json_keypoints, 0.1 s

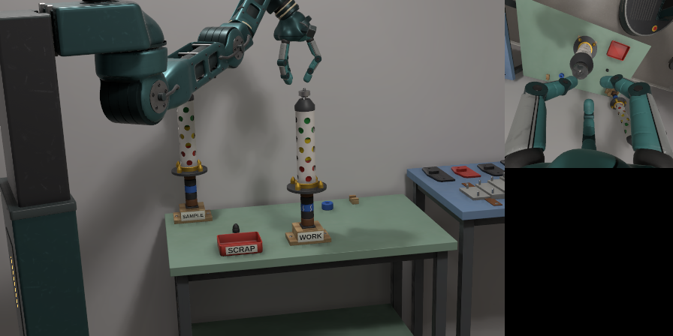R 573 343 433, 0 0 -100, -89 46 0, 42, tips 0 -29 152, 25 14 152, -25 15 152. Base. Camera -251 -1392 721, 36 90 -26, 92 -38 -4
{"arm": {"points": [573.3, 342.4, 552.6, 600.7, 328.6, 432.6, 545.9, 356.9, 432.7], "thumb": [0.0, -29.1, 152.4], "index": [25.0, 14.4, 152.1], "middle": [-25.4, 14.7, 152.2]}, "base": [0.0, 0.0, 0.000]}

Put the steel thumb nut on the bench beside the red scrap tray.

{"arm": {"points": [588.7, 327.7, 535.7, 613.2, 314.6, 415.7, 564.0, 341.5, 415.8], "thumb": [0.0, -25.1, 152.4], "index": [22.5, 12.9, 152.1], "middle": [-22.5, 13.2, 152.2]}}
